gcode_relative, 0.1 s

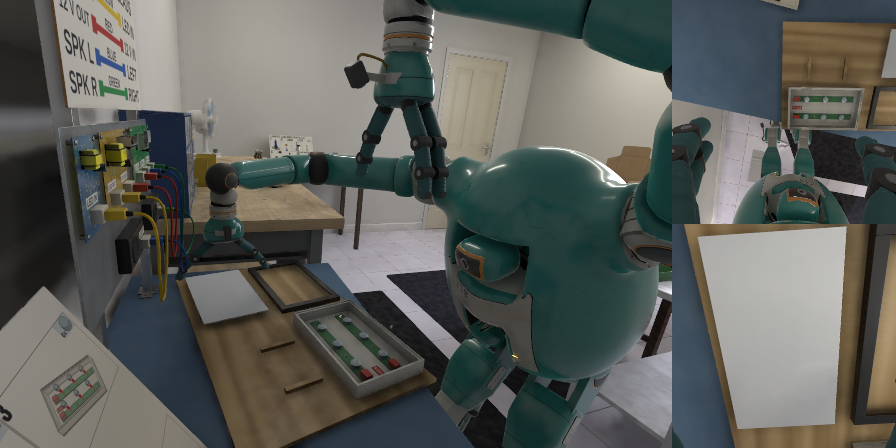R 566 -395 71, -1 0 -100, -100 -3 1, 126, tips 0 -101 127, 12 100 130, -12 100 130. L 437 44 381, 0 0 -100, 0 -100 0, 126, tips 0 75 145, 12 -74 147, -12 -74 147. Base. Camera 732 414 445, -48 -83 -28, -87 48 7

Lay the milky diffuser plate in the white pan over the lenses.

T1 G91 G1 X0.7 Y0.4 Z-8.6
T1 M100 (thumb) 0.0 8.1 6.1
T1 M100 (index) 0.0 -7.7 5.1
T1 M100 (middle) 0.0 -7.8 5.3
